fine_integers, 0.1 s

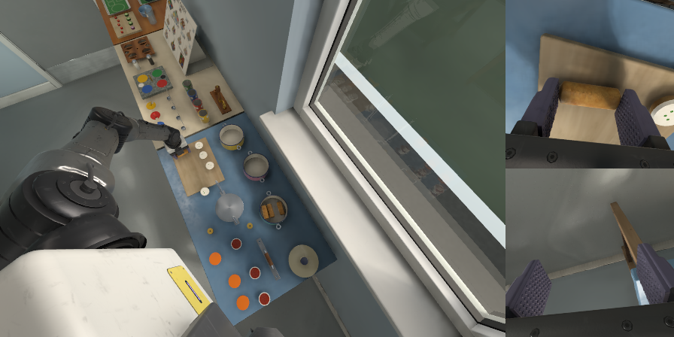R -290 -110 142, 0 0 -100, 42 91 0, 94. L 248 621 37, 0 0 -100, 98 -22 0, 61. Base. Head 46 69. Camera 199 40 976, 25 26 -93, 72 -69 0
-28974,-11047,14202,6801,30642,-38,9400,24792,62135,3666,-24488,-19667,27,6091,0,0,0,8092,12007

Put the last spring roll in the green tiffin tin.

-28976,-11051,14206,6801,30642,-39,9400,24901,62028,4601,-24445,-19722,25,5997,-7,-3,3,8089,12007
